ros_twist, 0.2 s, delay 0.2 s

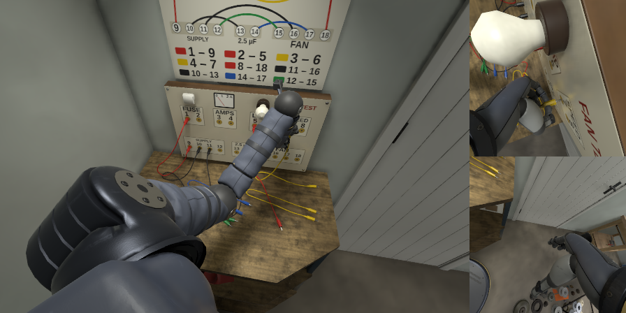R 361 -193 160, -14 -6 -99, 98 10 -14, 96, tips 15 -12 123, 21 106 124, 4 106 125, -13 107 122, -28 104 102. L 628 365 239, 76 -18 -63, 45 -55 71, 1, tips 18 -35 106, 18 -57 108, 6 -45 63, -10 -43 56, -22 -42 51. Base. Head 49 46. Camera 103 62 728, 46 53 -72, 76 -65 0

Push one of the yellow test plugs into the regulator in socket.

right_twist: {linear: {x: 0.000, y: 0.000, z: 0.000}, angular: {x: 0.00, y: 0.00, z: 0.00}}
right_gripper: {position: 0.096}
right_thumb: {thumb_x: 0.000, thumb_y: 0.000, thumb_z: 0.000}
right_index: {index_x: 0.000, index_y: 0.000, index_z: 0.000}
right_middle: {middle_x: 0.000, middle_y: 0.000, middle_z: 0.000}
right_ring: {ring_x: 0.000, ring_y: 0.000, ring_z: 0.000}
right_little: {little_x: 0.000, little_y: 0.000, little_z: 0.000}
left_twist: {linear: {x: 0.010, y: 0.010, z: 0.007}, angular: {x: 0.00, y: 0.00, z: 0.00}}
left_gripper: {position: 0.000}
left_thumb: {thumb_x: 0.000, thumb_y: 0.000, thumb_z: 0.000}
left_index: {index_x: 0.000, index_y: 0.000, index_z: 0.000}
left_middle: {middle_x: 0.000, middle_y: 0.000, middle_z: 0.000}
left_ring: {ring_x: 0.000, ring_y: 0.000, ring_z: 0.000}
left_little: {little_x: 0.000, little_y: 0.000, little_z: 0.000}
cmd_vel: {linear: {x: 0.000, y: 0.000}, angular: {z: 0.00}}
head: {pan: 0.00, tilt: 0.00}
